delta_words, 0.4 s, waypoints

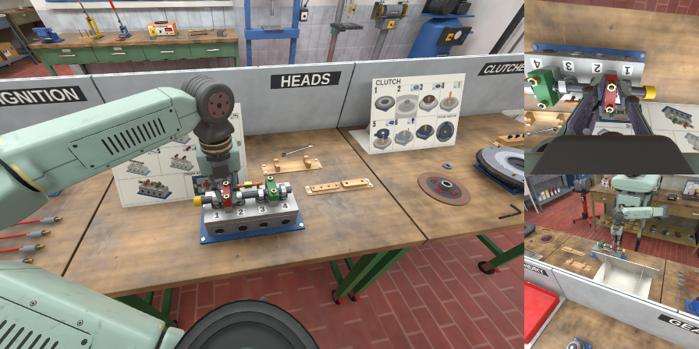R -92 390 334, 0 100 0, -97 0 -23, 22. Base. Head -10 44. Camera 544, 0 69 72, 100 0 0

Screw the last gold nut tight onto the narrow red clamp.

R right 0 cw 11 close 22 B500500500 E501500
